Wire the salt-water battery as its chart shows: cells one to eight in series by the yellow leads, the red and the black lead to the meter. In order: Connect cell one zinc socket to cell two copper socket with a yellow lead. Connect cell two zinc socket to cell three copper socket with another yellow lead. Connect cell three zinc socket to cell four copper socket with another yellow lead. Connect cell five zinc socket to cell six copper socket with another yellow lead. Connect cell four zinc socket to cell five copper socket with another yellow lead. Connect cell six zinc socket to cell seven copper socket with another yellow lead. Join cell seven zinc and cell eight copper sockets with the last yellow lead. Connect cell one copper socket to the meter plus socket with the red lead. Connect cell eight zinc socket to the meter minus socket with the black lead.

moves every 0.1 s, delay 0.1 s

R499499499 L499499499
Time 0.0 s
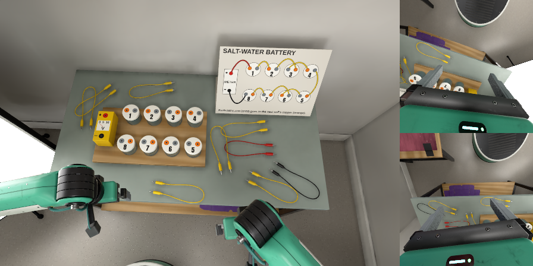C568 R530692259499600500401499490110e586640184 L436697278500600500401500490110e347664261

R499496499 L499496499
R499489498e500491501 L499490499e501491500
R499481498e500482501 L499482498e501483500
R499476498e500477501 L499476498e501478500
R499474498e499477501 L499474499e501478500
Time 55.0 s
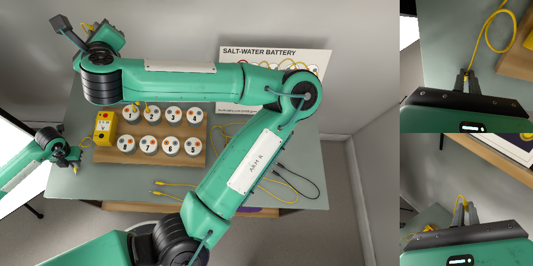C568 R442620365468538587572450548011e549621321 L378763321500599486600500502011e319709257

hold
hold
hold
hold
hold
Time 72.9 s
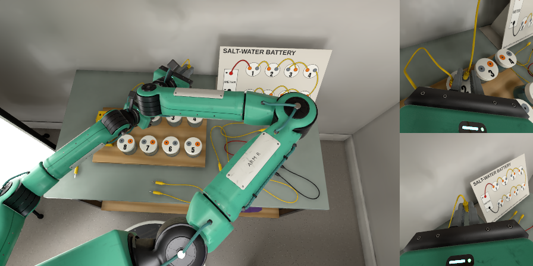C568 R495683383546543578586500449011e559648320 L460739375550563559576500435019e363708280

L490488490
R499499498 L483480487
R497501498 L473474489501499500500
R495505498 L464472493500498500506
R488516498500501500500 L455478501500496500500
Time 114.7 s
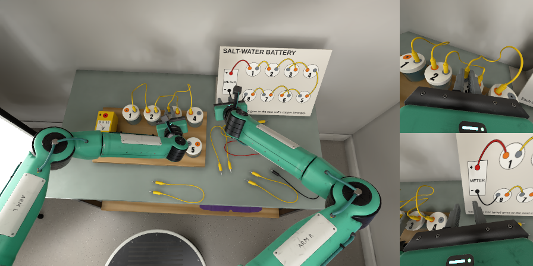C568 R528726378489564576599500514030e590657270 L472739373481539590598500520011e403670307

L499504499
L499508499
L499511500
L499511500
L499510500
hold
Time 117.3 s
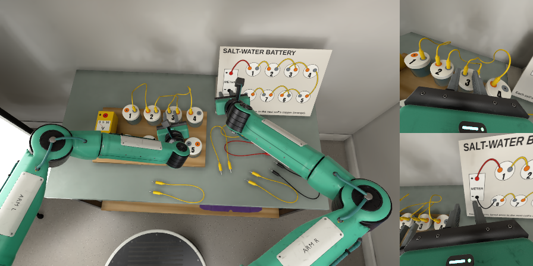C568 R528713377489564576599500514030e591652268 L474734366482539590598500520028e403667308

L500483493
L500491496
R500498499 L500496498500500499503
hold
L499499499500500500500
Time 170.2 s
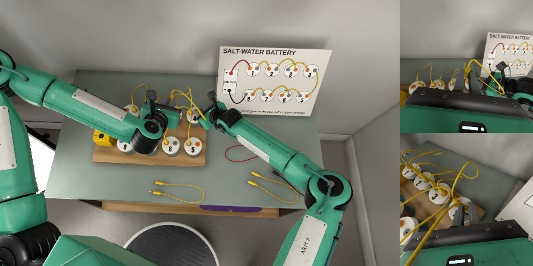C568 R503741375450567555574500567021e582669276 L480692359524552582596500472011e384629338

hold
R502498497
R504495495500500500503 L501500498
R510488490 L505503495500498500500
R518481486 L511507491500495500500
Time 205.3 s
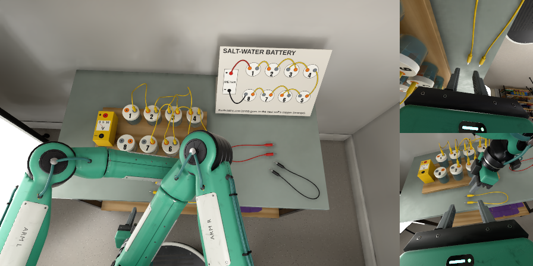C568 R459723275506563578600500493054e506645296 L465750305450586509482500402031e414655291

L494521497500499500500
L493525496
L495521497
L497516499e497518499
L499511499e495519499
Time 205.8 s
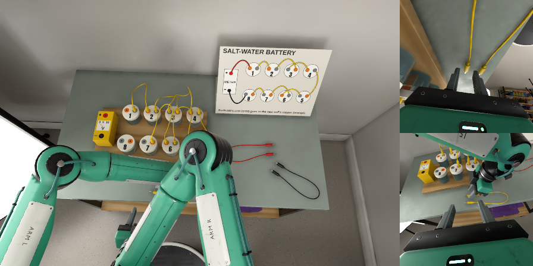C568 R459723275506563578600500493054e506645296 L463762304450586508483500401031e414663291

L499508499e496516499
L499503500e497509499
hold
hold
hold
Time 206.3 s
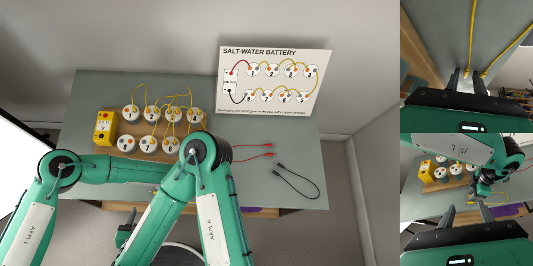C568 R459723275506563578600500493054e506645296 L463764304450586508483500401031e412667291

L499501499500500500489
L499500499500500500469
hold
hold
L499500499
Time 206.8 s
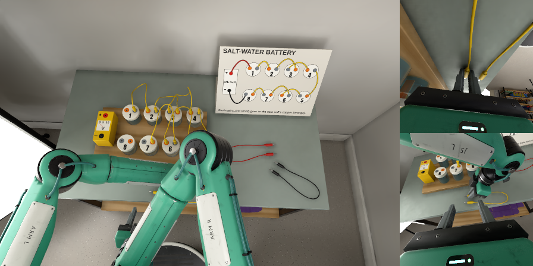C568 R459723275506563578600500493054e506645296 L463764304450586508483500401010e412667291

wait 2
L499495500
L499489500
L500478503501499498500
L499466505502498496500
L496456505503495490500
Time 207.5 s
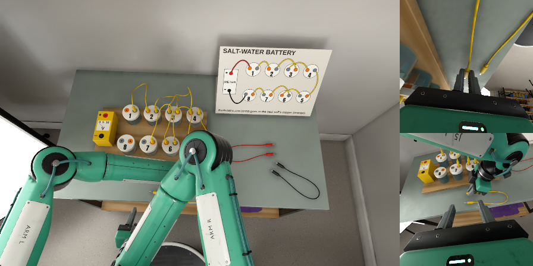C568 R459723275506563578600500493054e506645296 L463758305452587509484501401010e410664291

L491449504506492483500
L487445501510490476500
L485443497513489472500
L484442496515490472500
L484442496516491473500
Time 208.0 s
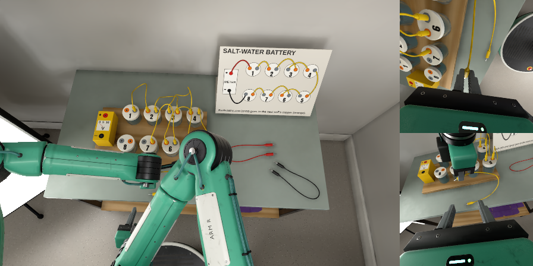C568 R459723275506563578600500493054e506645296 L456725306492597524508524403010e372642289

L484442496518493475500
L485442496520494476500e439486470
L487444496519497478500e446491469
L489445497518500480500e450496468
L493448499515504481500e456502468
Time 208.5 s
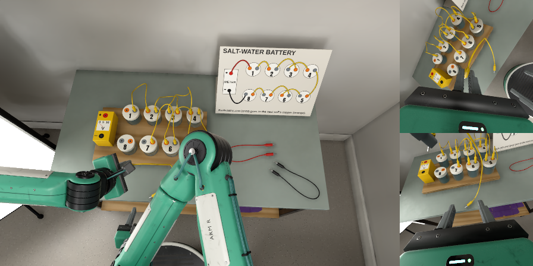C568 R459723275506563578600500493054e506645296 L448697304526581553530545416010e345635276

L497452499511508482500e458505467
R501501499 L499453500509510482500e463507467
R500503500 L501455500508511482500e468509469
R499512503499499500500 L501460500507510484500e474508473
R497522506498498500500 L501466500506508487500e480507479
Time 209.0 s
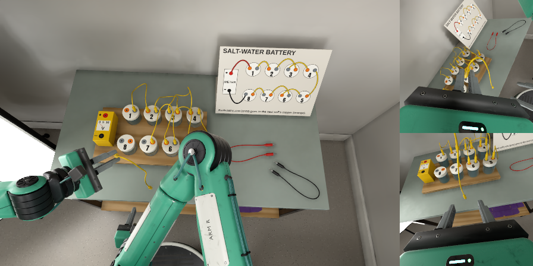C568 R458726275505563577600500493054e506647296 L446669304562552559534550420010e321638255

R496531509497497501500 L502477500504506491500e489505487
R495534510497496501500 L502488500502503495500
R496527508498497500500
R497516504498498500500
R499507500 L501499498
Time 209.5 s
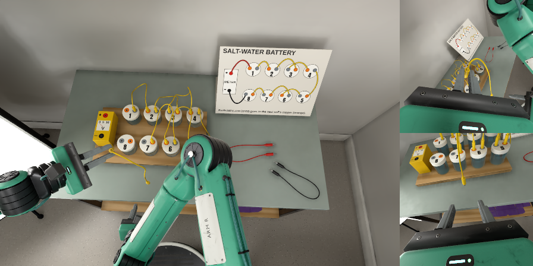C568 R456741280501567574600500498054e507654296 L446663304569544557534550420010e318639251

hold
R501499499
hold
hold
hold
L502499498
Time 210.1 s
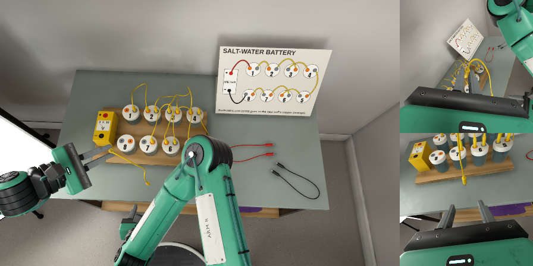C568 R456741280501567574600500499054e507654296 L446663304569544557534550420010e318639251

R502499499 L503499498
hold
hold
L501500499
hold
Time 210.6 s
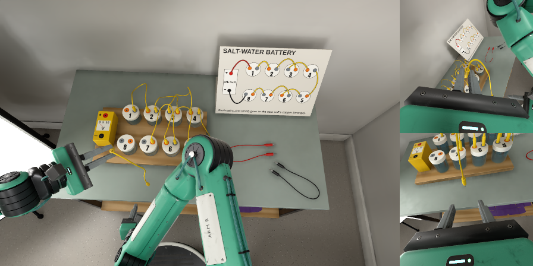C568 R456741280501567574600500499054e507654296 L447663304569544557534550420010e319639252

hold
hold
hold
hold
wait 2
R501500506502500500500
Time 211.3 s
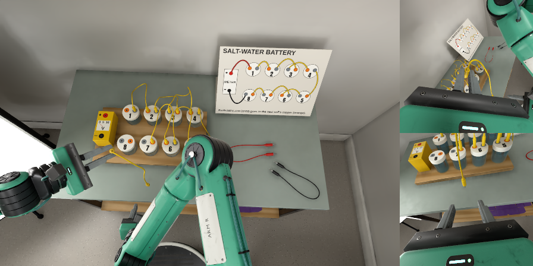C568 R456741280501567574600500499054e507654296 L447663304569544557534550420010e319639252

R501501515503500500500
R502502526505500500500e506492501
R502503534507500501500e506491501
R502502533506500500500e508494501
R501501527503500500500e509495501
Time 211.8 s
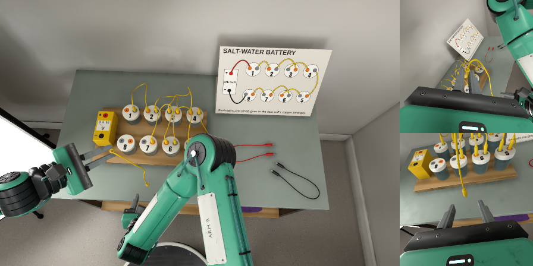C568 R456742291501561579600500499054e509651296 L447663304569544557534550420010e319639252

R501500519e508493501
R502499511
R501499504
hold
hold
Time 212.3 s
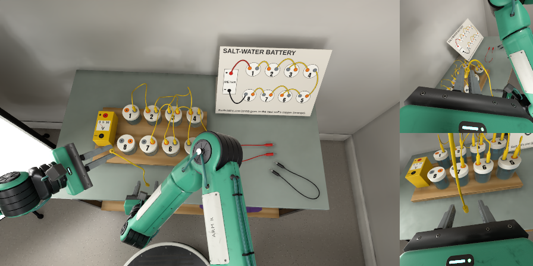C568 R457743301501559581600500499054e512649297 L447663304569544557534550420010e319639251

hold
R501499499
R501499499500500500460
R501499499500500500460
R501499499500500500460
hold
R501499499501500500460
R501499499501500500478
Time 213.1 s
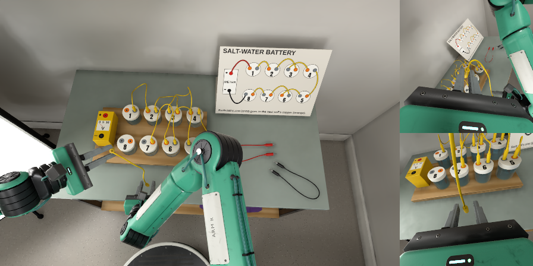C568 R457743301501559580600500499022e512649297 L447663304569544557534550420010e319639251

hold
hold
hold
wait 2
R500493502 L498503504499499499500
R500484506499500500500 L494508512497497498500
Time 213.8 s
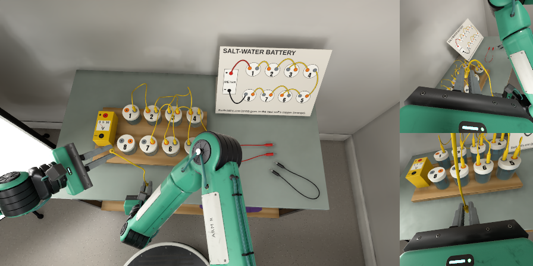C568 R457743301501559581600500499011e512649297 L447663304569544557534550420010e319639251

R499472511 L489515523494494497500
R499462516499501500500e515466497 L485521531492491496500e500512502
R498459521e516463495 L482525535491489494500e498513502
R496462525499501500500e517468495 L481526537491489494500
R494474534498502500500e514479496 L480529538491489494500
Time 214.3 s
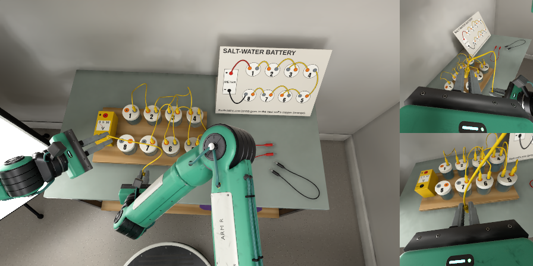C568 R455725310502560580600500498011e520632295 L438674320564547561550535421010e317646251

R492487543497502500500e510491498 L481531538491488493500
R492498547497502500500e505500500 L481536539491488493500
R493507545497502501500e501509502 L481539538492489492500
R495515540498501501500e500517504 L480540537493489492500
R497519533499501500500e495519504 L480539536493489492500
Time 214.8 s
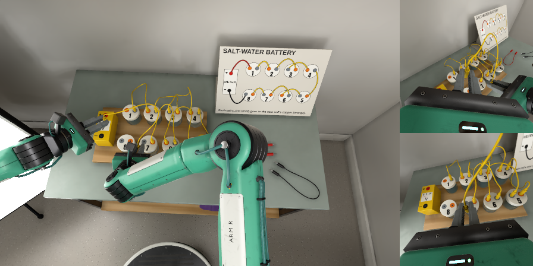C568 R451722332505565576600500494011e522631295 L428691340558549565568515428010e319655254

R499522522 L484533530494490493500
R500523512 L489524522496493495500
R501518505 L494513512498496497500
R501511501500500501500 L499504503
R501504499
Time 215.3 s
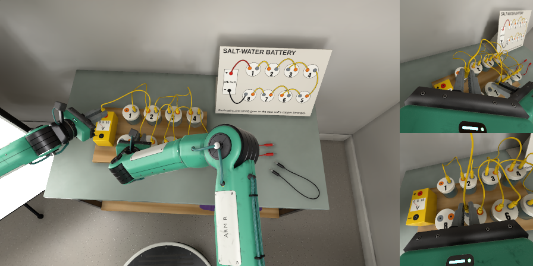C568 R450733344506566575600500493011e520640296 L420708355554549568579500438010e322665256

hold
hold
hold
hold
R501502499
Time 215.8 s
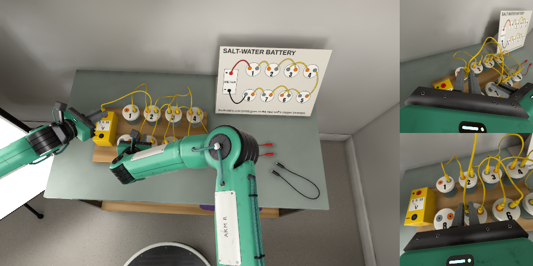C568 R450734344505566575600500493011e520641297 L420708355554549569579500438010e322665256

R501506499 L501499499
R500507499
R500507499
R501506499e495503500
R501506498e496502500
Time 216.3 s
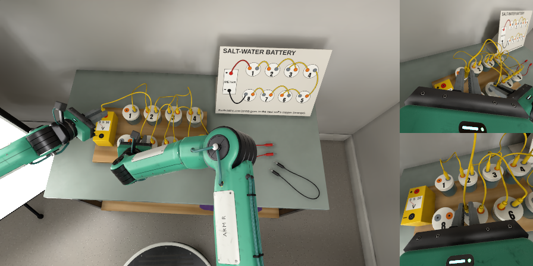C568 R450737344506566575600500492011e519644297 L420708355554549569579500438010e322665257

R501504499e498503500
Re500503500
hold
hold
hold
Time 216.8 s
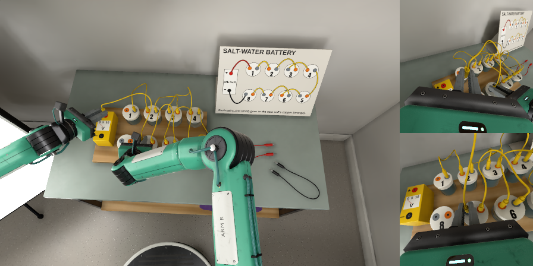C568 R450739344505566575600500493011e519644297 L420708355554549569579500438010e322666257

R501503499
R501507499
R501510499
R501512499
R501511499
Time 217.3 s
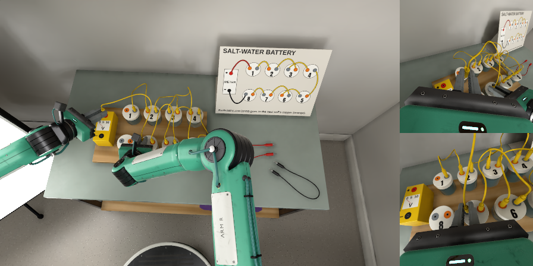C568 R450741344506565576600500492011e518646297 L420708355554549569579500438010e322666257

R501508499
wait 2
R501503499
R501499499 L501499500
R501498499
hold
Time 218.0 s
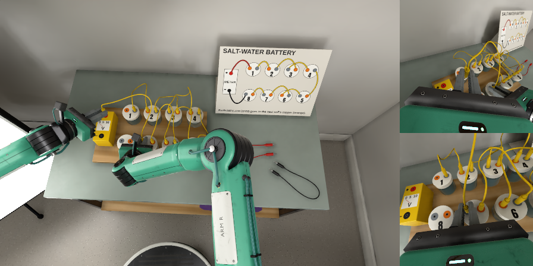C568 R450741344506565575600500492011e518646297 L420708356554549568579500438010e322666257

hold
hold
hold
R501498499500500500510
R501498499500500500508
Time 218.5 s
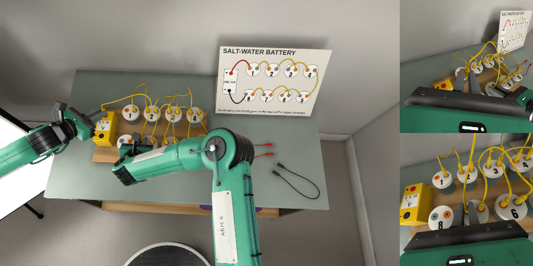C568 R450741344505566575600500493011e519646297 L420708356554549569579500438010e322666256

hold
hold
hold
R501498497
R501496494500500500503
R501488488e500490499
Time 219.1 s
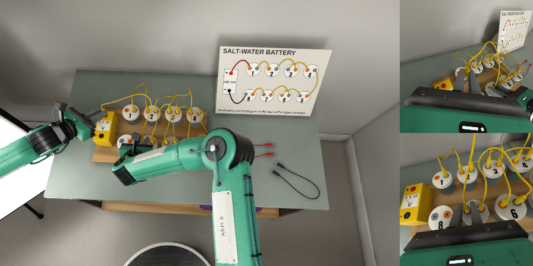C568 R450740343506566575600500493020e519645297 L420708356554549569579500438010e322666257

R503478482e503482498
R508466478500501500500e508473496
R515457478500503500505
R524452482500508500500 L503499498
R532452485500512500503e522468491 L506501497
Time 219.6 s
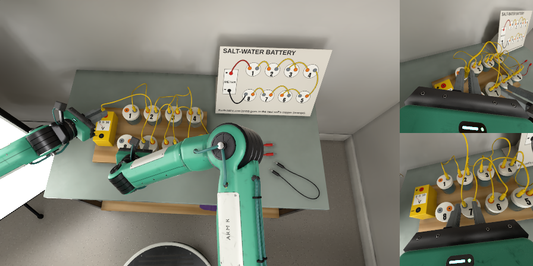C568 R454723333508566575599500489027e526630294 L420708355554549569579500438010e322666257

R533457488500513499500e520470490 L516507494500501500500
R530464491500512499500e518477491 L526514490500503500500
R521476495500509500500e513486494 L531521486500504500500
R511488498500505500500 L531525483501504500500
R505496499 L521529481
